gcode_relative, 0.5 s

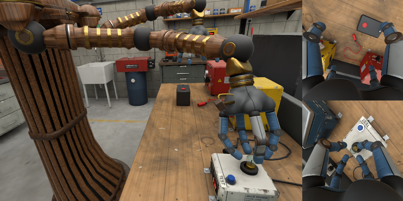R 848 -425 131, 14 -37 -92, 5 93 -36, 49, tips 0 -38 179, 34 0 181, 0 31 179, -31 -1 182. L 754 158 297, 2 -7 -100, -89 44 -5, 195, tips 0 110 179, 110 0 179, 0 -110 179, -110 0 179. Camera 653 -813 442, -17 91 -38, 98 16 -6

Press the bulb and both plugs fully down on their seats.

T1 G91 G1 X5.7 Y89.4 Z6.3 A6.1 B8.2 C-3.8 S49.9
T1 M100 (index) 0.3 -0.2 -1.3
T1 M100 (ring) -1.8 0.4 -2.4
T2 G91 G1 X-0.1 Y0.5 Z0.0
